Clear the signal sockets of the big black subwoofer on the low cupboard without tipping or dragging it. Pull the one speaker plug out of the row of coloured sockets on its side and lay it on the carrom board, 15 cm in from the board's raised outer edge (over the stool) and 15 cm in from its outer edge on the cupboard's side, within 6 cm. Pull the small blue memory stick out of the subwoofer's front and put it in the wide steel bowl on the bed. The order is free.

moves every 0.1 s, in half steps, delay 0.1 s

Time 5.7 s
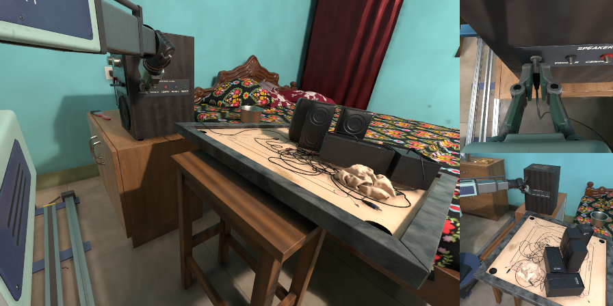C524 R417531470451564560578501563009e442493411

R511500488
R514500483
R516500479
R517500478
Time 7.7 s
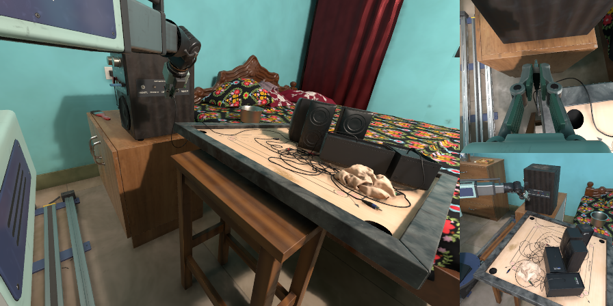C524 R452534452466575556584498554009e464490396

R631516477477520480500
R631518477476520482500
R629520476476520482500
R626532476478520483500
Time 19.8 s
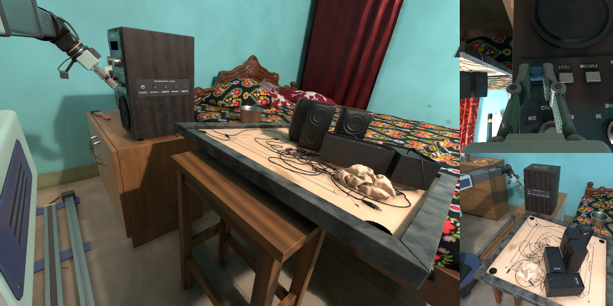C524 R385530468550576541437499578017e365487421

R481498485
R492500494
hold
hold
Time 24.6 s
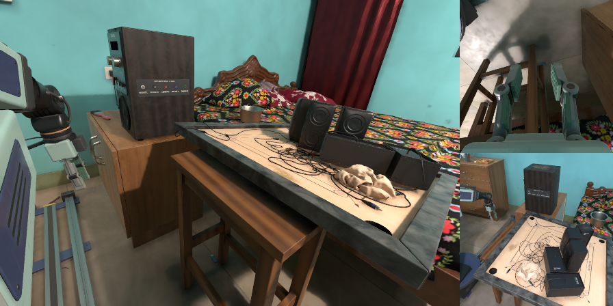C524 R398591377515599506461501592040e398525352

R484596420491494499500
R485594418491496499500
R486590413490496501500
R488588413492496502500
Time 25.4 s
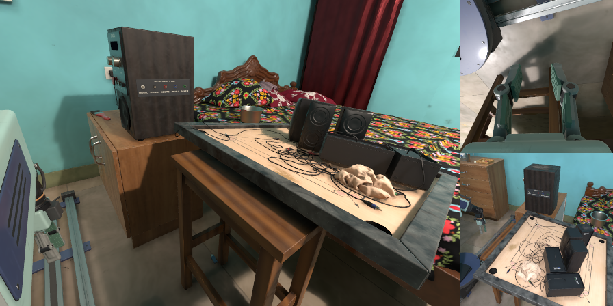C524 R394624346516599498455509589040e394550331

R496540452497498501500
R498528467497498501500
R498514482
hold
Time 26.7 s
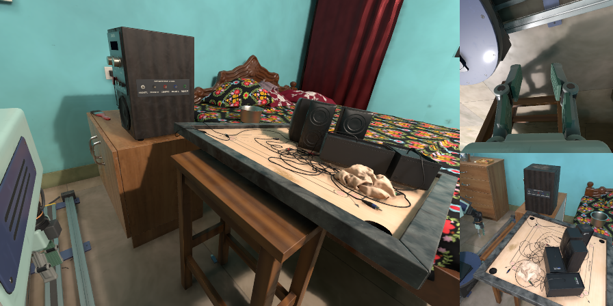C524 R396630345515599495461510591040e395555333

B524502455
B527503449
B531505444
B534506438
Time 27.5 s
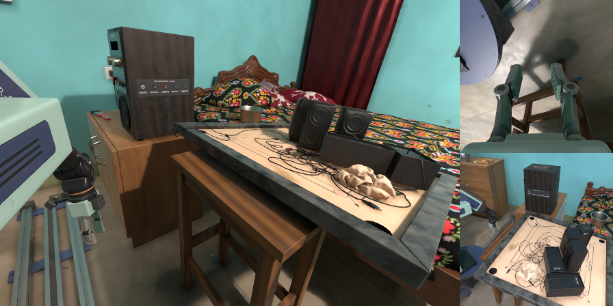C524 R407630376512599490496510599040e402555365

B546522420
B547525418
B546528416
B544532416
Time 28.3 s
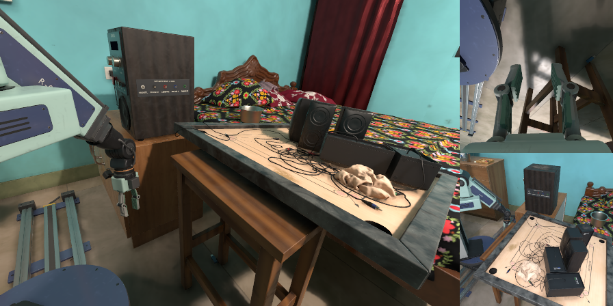C524 R420630405506599485544510589040e410555398

B529539422
B525538425
B520537429
B517536434
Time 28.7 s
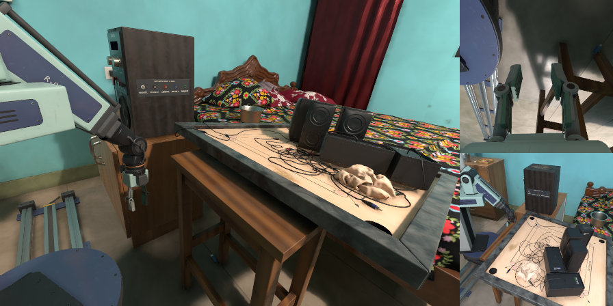C524 R424630411503599484563510577040e413555406

B514533438
B511530443
B509527449
B507523456
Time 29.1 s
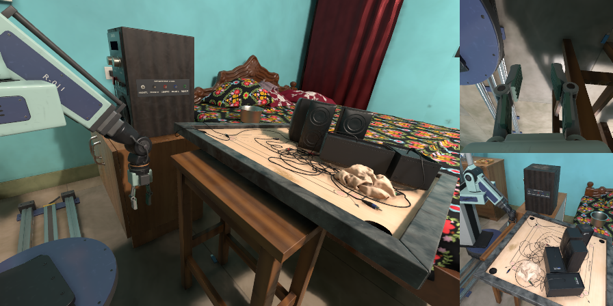C524 R426630412500599484576510565040e414555409

B504520462
B503516468
B503512475
B501509482
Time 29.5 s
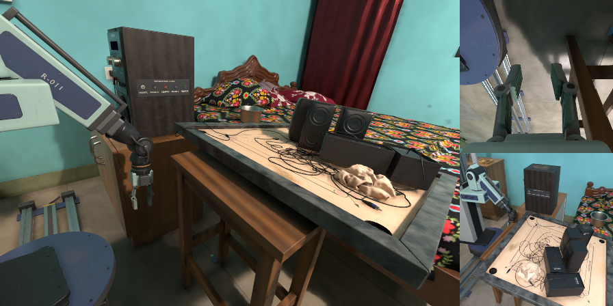C524 R427630411498599484582510557040e415555409

B500505490
hold
hold
hold
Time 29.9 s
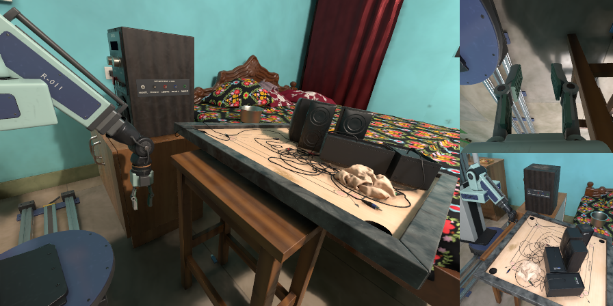C524 R427630411498599484583510555040e415555409

hold
R500502500
R500510500e500510500
R500524500e500524500
R500540500e500540500
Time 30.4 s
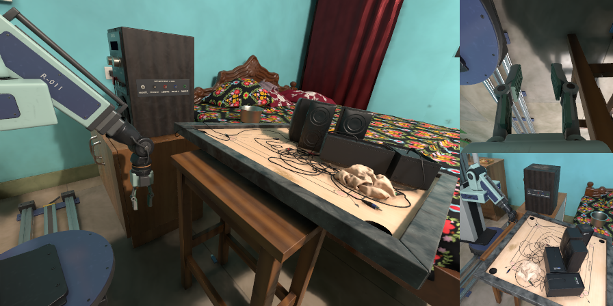C524 R427631411498599484583510555040e415557409

R500554500e500554500
R500562500e501560503
R500558500e500558500
R500554500e500554500
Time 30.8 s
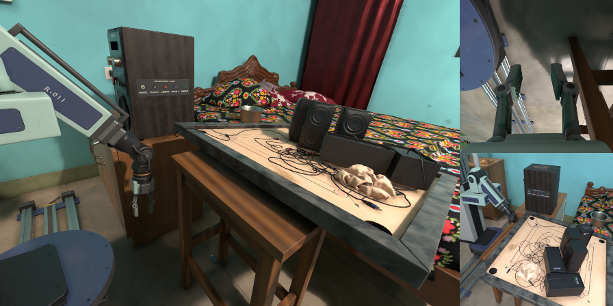C524 R427641411498599484583510555040e415567409

R500552500e500552500
R500552500e500552500
R500552500e500552500
R500550500e500550500
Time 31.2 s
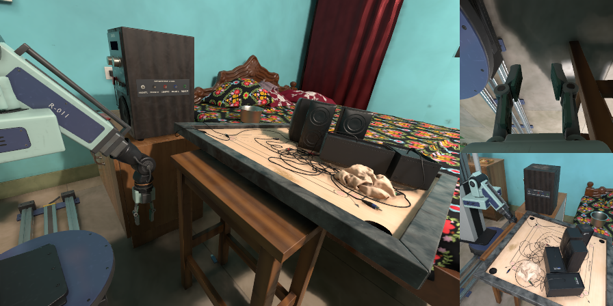C524 R427651411498599484583510555040e415577409

R500550500e500550500
R500546500e500546500
R500536500e500538500
R500520500
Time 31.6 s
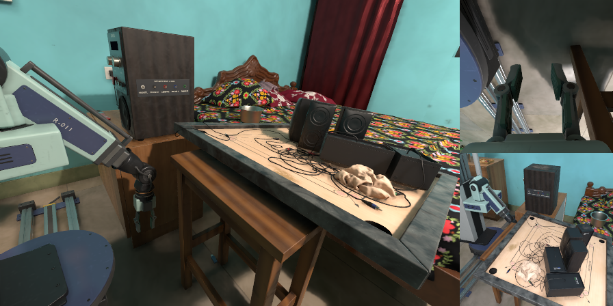C524 R427660411498599484583510555040e415585409

hold
hold
hold
R500502500
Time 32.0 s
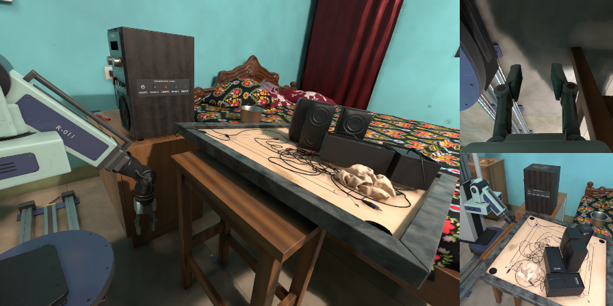C524 R427661411498599484583510555040e415586409

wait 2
R513512506498500499500
R530528513498500496500
R552550523494500494500
R568564531494498491500
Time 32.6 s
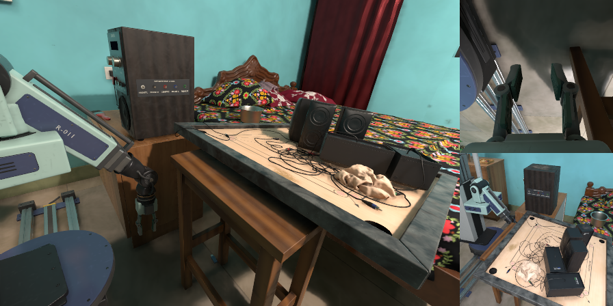C524 R430664412500599483583510555040e418591412

R581576537492498490500
R589582540492498490500
R590584541492498490500
R592584542492498490500
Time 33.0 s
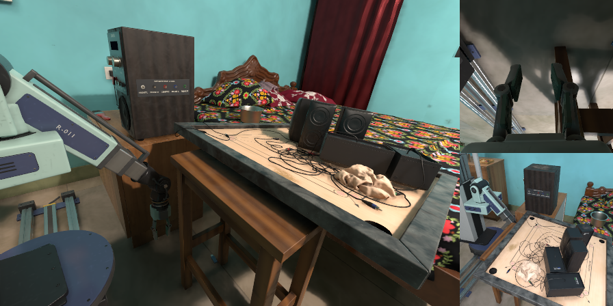C524 R444678419505598479583508556040e430606422

R590584541491498489500
R590586541491498489500
R591586539492500487500
R593584538492500487500
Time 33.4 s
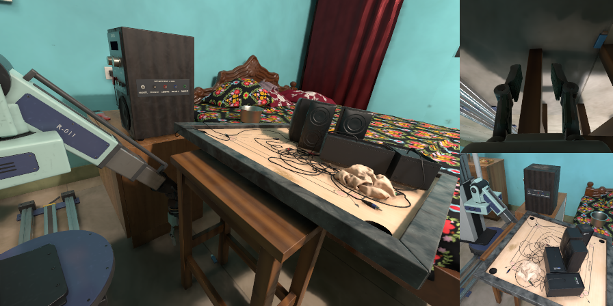C524 R461693427512596473582506556040e442623432

R595584534492498487500
R596584533492498490500
R595582530492498490500
R590576527492500490500
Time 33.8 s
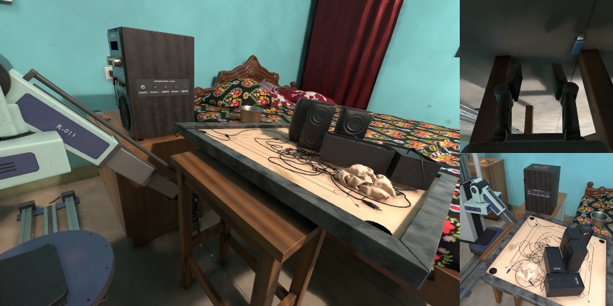C524 R478709433519593469583503556040e456639441

R579566522492500490500
R565554517494500491500
R545538511
R529524507498498496500
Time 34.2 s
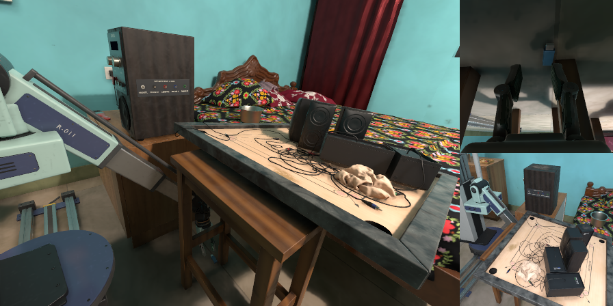C524 R492720437524590464583501556040e466651447

R514512504
hold
hold
hold
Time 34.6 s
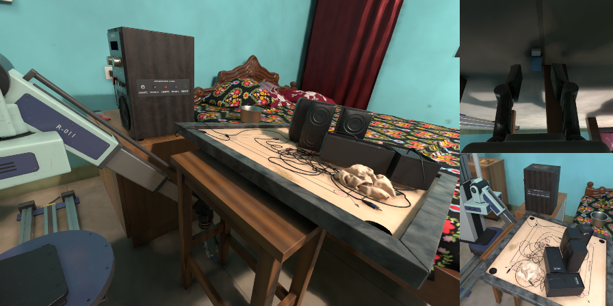C524 R495722438525590464582500557040e467653448

R500502500500502500500
R501506498500504500500
R502510497500506500500
R503512495500506500500
R504512493500506500500
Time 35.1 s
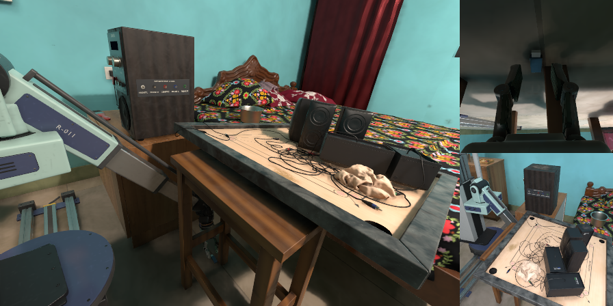C524 R495724437524590463584500555040e468654448

R503512495500506500500
R502512497
R501514498
R500512500
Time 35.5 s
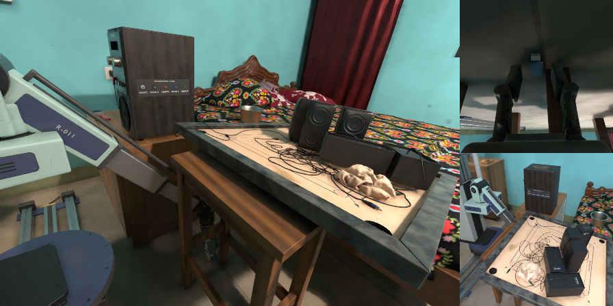C524 R495726437523590463585500552040e469657448

R500512500
R500510500
R500508500
R500500500
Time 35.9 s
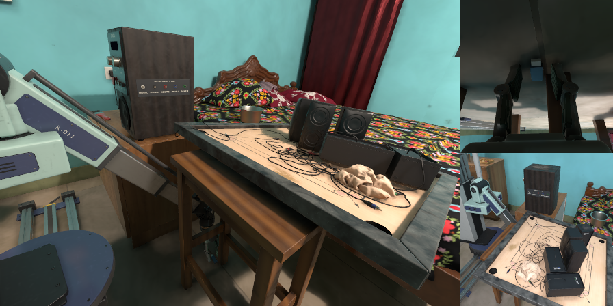C524 R495728437523590463585500552040e469658448

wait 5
R500500500500500500460
hold
R500498500
hold
hold
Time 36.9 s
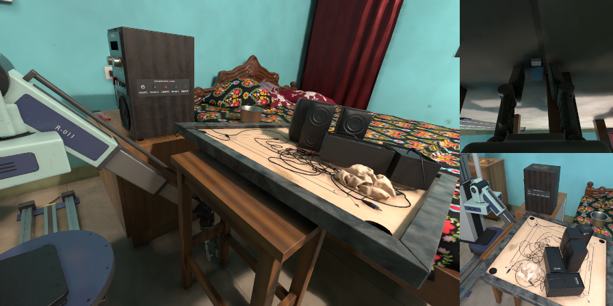C524 R495727437523590463585500552017e469658448

hold
hold
hold
R489490498500502500500
R476480496500506500500
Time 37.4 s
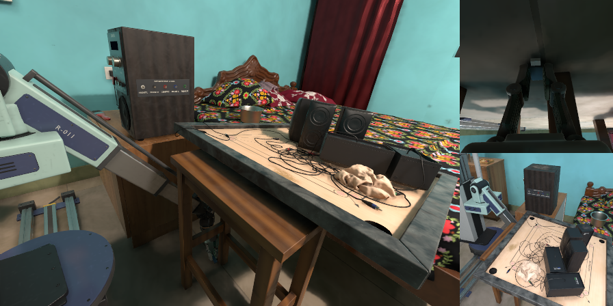C524 R495727436523590463585500552017e469658448

R457464496500510500500
R440450493500514500500
R422432491502518501500
R409420485503522499500
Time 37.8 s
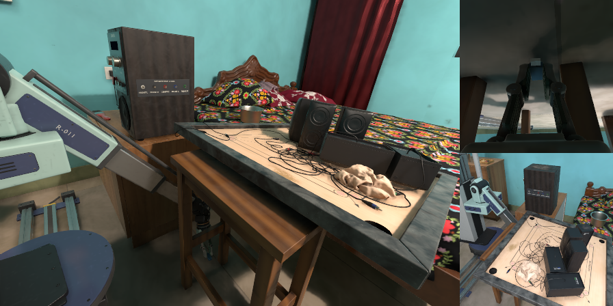C524 R485719435520590461589500545017e461649447

R401414482501524498500
R399414478500524500500
R400414474499522502500
R401414468497522501500
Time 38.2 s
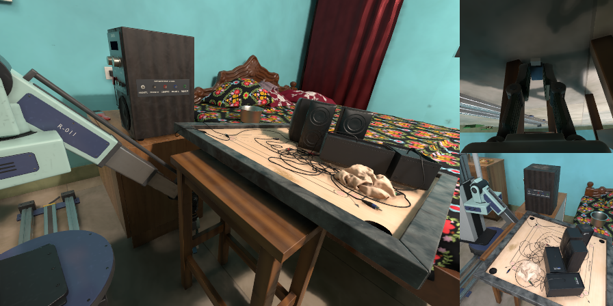C524 R467703431515590459595499532017e446633443

R405414463497524501500
R411412457496524499500
R420406451497524501500
R428402445497524501500
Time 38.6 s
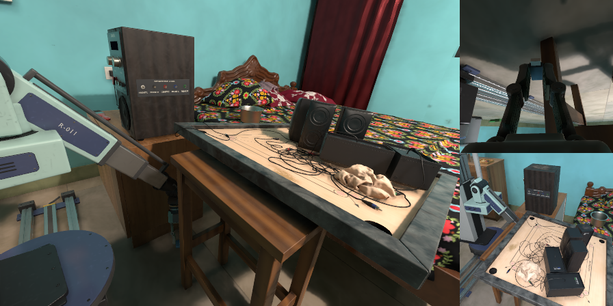C524 R451687424509589456598499518017e433618437

R440398438498526499500
R449396432498528496500
R456394430496528495500
R458396429493526496500
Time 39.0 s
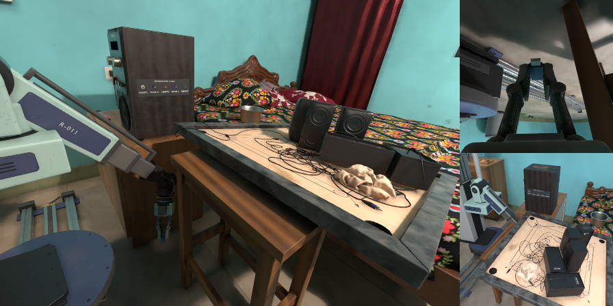C524 R441668412503589454600497501017e426600426

R458406433491522496500
R457420438486520496500
R460438452483514496500
R467454463484510499500
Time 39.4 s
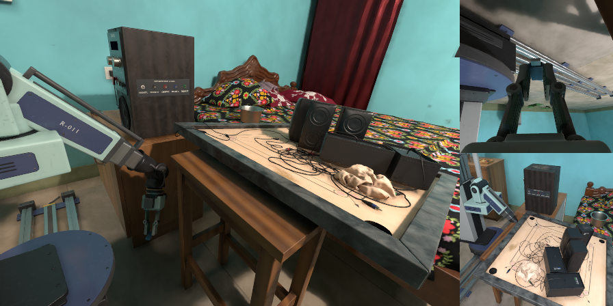C524 R433653401499585448599494488017e420587418

R480474479488504499500
R491488492
hold
hold
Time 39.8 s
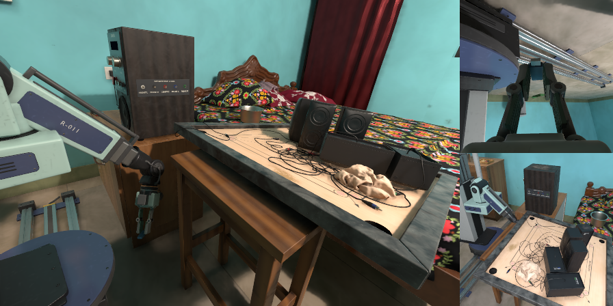C524 R431649398498583444599493487017e418585418

hold
R490486493494504498500
R478468486485506497500
R467442488477508494500
R462422499473510494500
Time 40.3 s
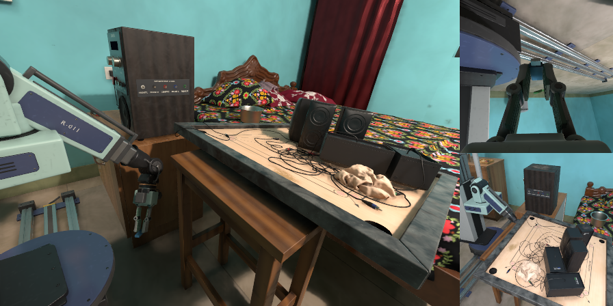C524 R427644396498578438598490485017e416582419

R468406527477514492500
R476398554483516493500
R485398577495518497500
R489402589504518501500
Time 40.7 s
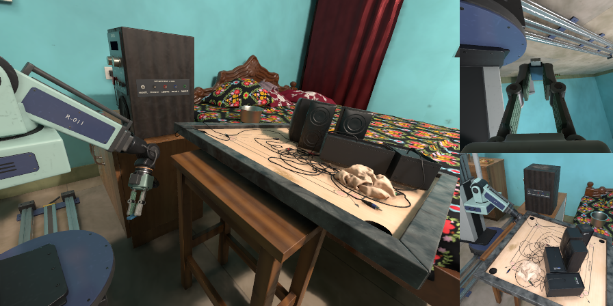C524 R423626404495571430596484477017e413571428

R493404594514518504500
R493404597517516507500
R496404596523514508500
R497402594525514509500
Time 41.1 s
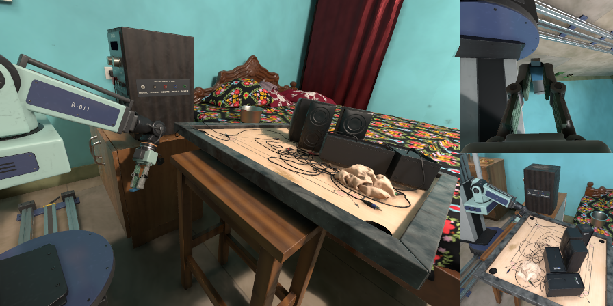C524 R421609421487578438594489466017e415554438

R499400591529512510500
R502396588531512511500
R505392583534512511500
R508390578537512510500
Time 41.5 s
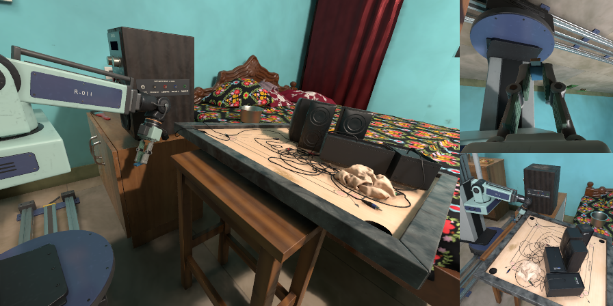C524 R421590437477586455591502459017e419535443

R514386572540512508500
R519384568543512507500
R527382561544512506500
R533382556544512503500
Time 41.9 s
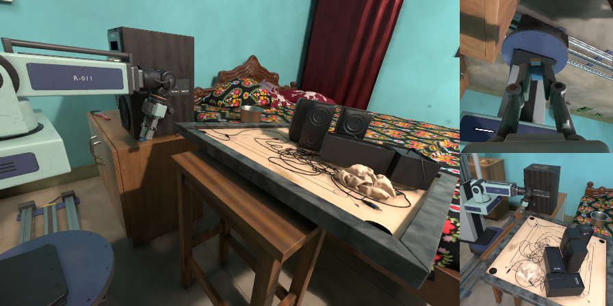C524 R424569449471594480587517454017e424516441

R543382551544512498500
R552384549545510494500
R565392551543510490500
R579404555537508484500
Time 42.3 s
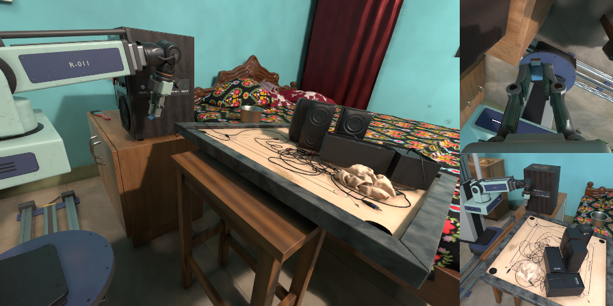C524 R432548458473596507585527455017e430498436

R594432565524504478500
R604462574513498473500
R609490582504496472500
R609506585501494474500
